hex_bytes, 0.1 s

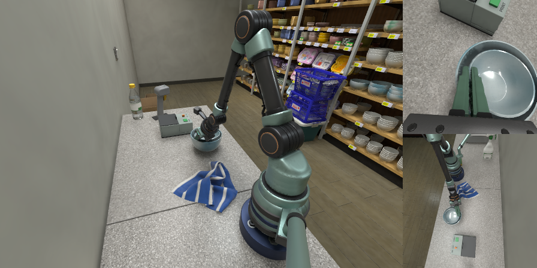R -20 466 715, -33 74 58, 81 -10 58, 3. Camera 529, 0 52 85, 100 0 0

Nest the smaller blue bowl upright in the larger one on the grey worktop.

800800800800800800FFF
